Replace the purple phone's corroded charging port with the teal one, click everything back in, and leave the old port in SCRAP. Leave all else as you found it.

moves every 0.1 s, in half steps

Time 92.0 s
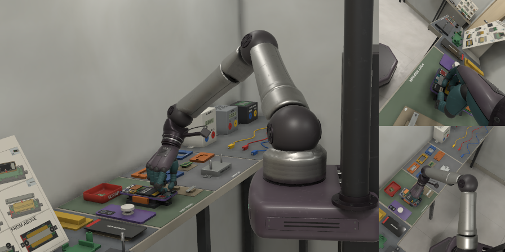C514 R475653671498600498449497414006t518531606i518561606m507543572r490541564l479539558e542550655

Ri501493498m500500497r500500497
Rm500500497r500500497l501500498
Rm500500497l500500498
R500500498m500500497r500500497l500500498
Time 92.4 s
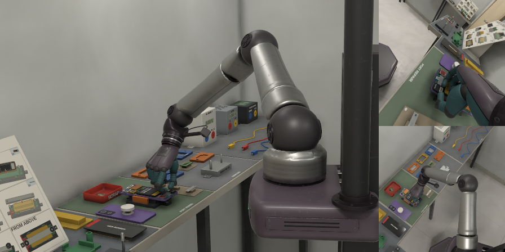C514 R475653671498600498449497414005t518532607i518560607m507543568r490540561l479539555e542549655

R500496498
Rm500500497r500501497l500501498
R500494498
hold
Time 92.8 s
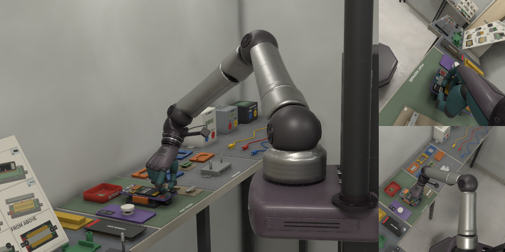C514 R475653671499600498449497414005t518532607i518560607m507544565r490541558l478540553e542549655

Rm500501498r500501498l500501499
hold
R502496496t500509496i501495498r500501499l500501499
Rt500509496i500497499m500501499r500502499l500501499
